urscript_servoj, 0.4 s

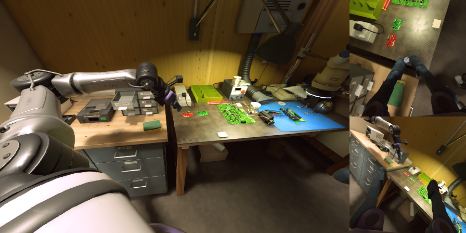R joints 26 28 -1 127 -82 70 -41, 415 -124 270, 23 97 -7, 94 -20 27, 100. L joints 104 81 -97 127 -106 63 37, 480 335 159, 60 -14 -79, -24 -97 0, 14. Torso joints 167. Camera 108 54 451, 63 50 -60, 62 -78 0
servoj([0.4473, 0.4881, -0.0160, 2.2213, -1.4262, 1.2242, -0.7241]) # right
rq_move(0) # right
servoj([1.8180, 1.4082, -1.6958, 2.2167, -1.8500, 1.0948, 0.6450]) # left
rq_move(220) # left
set_torso([0.167])

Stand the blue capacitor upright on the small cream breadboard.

servoj([0.4541, 0.4889, -0.0164, 2.2206, -1.4248, 1.2250, -0.7188]) # right
servoj([1.7560, 1.1056, -1.7810, 2.1615, -2.0624, 1.0658, 0.9708]) # left
rq_move(230) # left
set_torso([0.165])
